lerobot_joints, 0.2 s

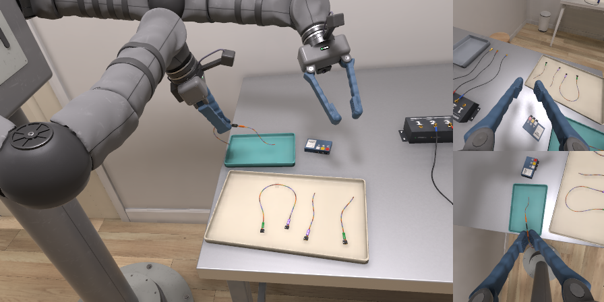R joints 75 16 -85 102 -150 98 44, 519 65 109, 29 19 -94, 22 -97 -12, 1. L joints 75 11 -71 29 -82 71 -98, 781 26 142, 24 -75 -62, -97 -23 -10, 26. Camera 663 -581 548, -18 77 -61, 98 10 -15
{"right_j1.pos": 75.3, "right_j2.pos": 15.7, "right_j3.pos": -84.8, "right_j4.pos": 102.3, "right_j5.pos": -149.7, "right_j6.pos": 98.2, "right_j7.pos": 44.2, "right_grip.pos": 1, "left_j1.pos": 75.4, "left_j2.pos": 10.9, "left_j3.pos": -70.7, "left_j4.pos": 29.5, "left_j5.pos": -82.5, "left_j6.pos": 70.5, "left_j7.pos": -97.6, "left_grip.pos": 21}

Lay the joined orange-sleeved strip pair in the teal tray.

{"right_j1.pos": 74.1, "right_j2.pos": 12.5, "right_j3.pos": -86.6, "right_j4.pos": 95.6, "right_j5.pos": -148.9, "right_j6.pos": 93.5, "right_j7.pos": 44.0, "right_grip.pos": 0, "left_j1.pos": 72.1, "left_j2.pos": 17.7, "left_j3.pos": -70.5, "left_j4.pos": 45.5, "left_j5.pos": -84.9, "left_j6.pos": 58.1, "left_j7.pos": -75.8, "left_grip.pos": 21}
